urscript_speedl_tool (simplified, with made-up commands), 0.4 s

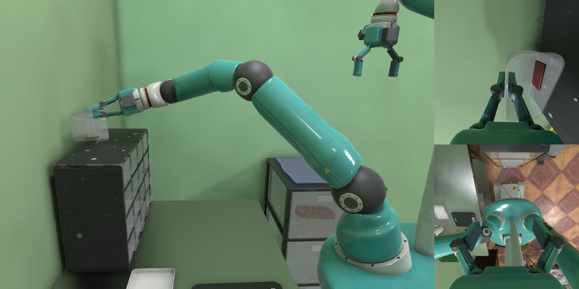R 446 31 868, 0 100 0, 99 0 12, 96. L -352 145 851, -95 25 -19, 29 94 -17, 5. Camera 540, 0 26 96, 100 -2 0

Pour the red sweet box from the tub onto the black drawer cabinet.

right: speedl(in_tool([0.000, 0.000, 0.000, 0.00, 0.00, 0.00]), a=5)
right: rq_move(0)
left: speedl(in_tool([-0.019, 0.007, -0.030, 0.62, -0.07, -0.27]), a=5)
left: rq_move(254)
